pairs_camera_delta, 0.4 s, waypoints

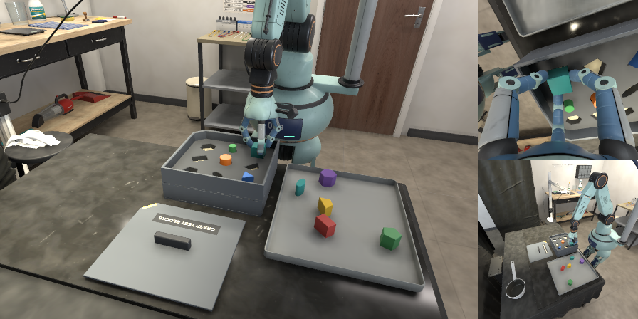R 57 -40 900, -1 86 50, -87 24 -42, 37, tips 0 -27 146, 24 13 146, -22 13 146. Base. Camera 1280, 3 -86 -51

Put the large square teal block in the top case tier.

position x=+0 y=+9 z=+5 rotation rx=-0.1 ry=+0.0 rz=+0.1 grip=-15 thumb thumb_x=+0 thumb_y=+9 thumb_z=-3 index index_x=-9 index_y=-7 index_z=-4 middle middle_x=+8 middle_y=-5 middle_z=-3 | base forward=+0 left=+0 turn_left=+0.0
